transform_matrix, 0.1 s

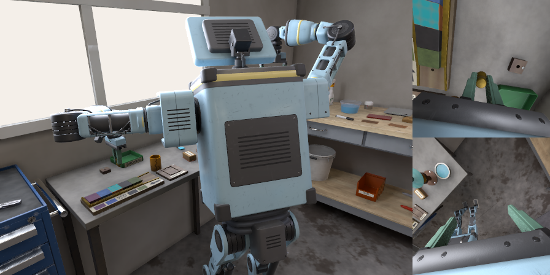R 397 -312 416, 0 0 -100, 0 -100 0, 110. L 361 482 85, 1 1 -100, 86 50 1, 20. Base. Camera -817 360 584, 91 -24 -34, -26 -97 -3
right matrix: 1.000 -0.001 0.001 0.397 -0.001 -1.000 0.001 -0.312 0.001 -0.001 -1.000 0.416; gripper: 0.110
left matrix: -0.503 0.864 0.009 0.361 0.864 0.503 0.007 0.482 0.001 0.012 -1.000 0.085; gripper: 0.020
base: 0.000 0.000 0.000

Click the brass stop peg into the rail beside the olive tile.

right matrix: 1.000 -0.001 0.001 0.398 -0.001 -1.000 0.001 -0.312 0.001 -0.001 -1.000 0.416
left matrix: -0.503 0.864 0.007 0.323 0.864 0.503 -0.006 0.442 -0.008 0.003 -1.000 0.082; gripper: 0.009
